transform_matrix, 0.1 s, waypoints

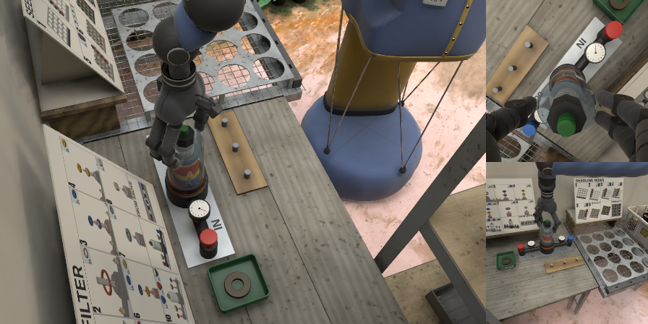R 666 -767 205, -1 1 -100, 79 -61 -1, 81, tips 0 -53 177, 15 50 178, -15 50 178. Base. Camera 1248 -737 981, -56 9 -82, 7 100 7
matrix: 0.613 0.790 -0.006 0.666 0.790 -0.612 0.008 -0.767 0.002 -0.010 -1.000 0.205; gripper: 0.081; thumb: 0.000 -0.053 0.177; index: 0.015 0.050 0.178; middle: -0.015 0.050 0.178
base: 0.000 0.000 0.000

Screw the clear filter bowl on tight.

matrix: 0.555 0.832 -0.003 0.666 0.832 -0.555 0.006 -0.766 0.003 -0.006 -1.000 0.223; gripper: 0.089; thumb: 0.000 -0.059 0.177; index: 0.015 0.056 0.178; middle: -0.015 0.056 0.178
